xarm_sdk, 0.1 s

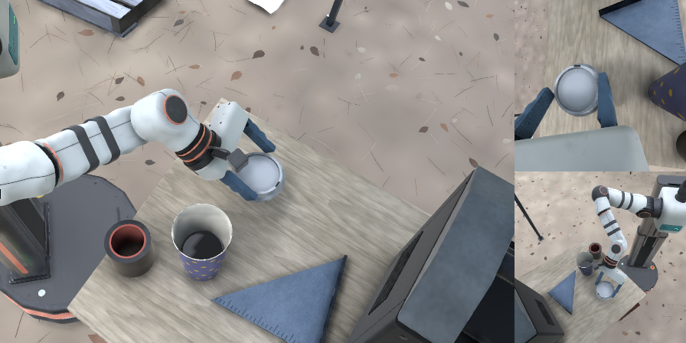R 492 -371 89, 61 -35 -71, -50 -87 0, 89. Camera 358 -755 913, 16 45 -88, 98 -20 8
arm.set_servo_cartesian([491.7, -370.7, 89.4, 179.9, -44.8, -30.0])
arm.set_gripper_position(784)

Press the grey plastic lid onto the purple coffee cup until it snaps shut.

arm.set_servo_cartesian([485.0, -373.9, 109.7, 180.0, -44.8, -33.0])
arm.set_gripper_position(750)
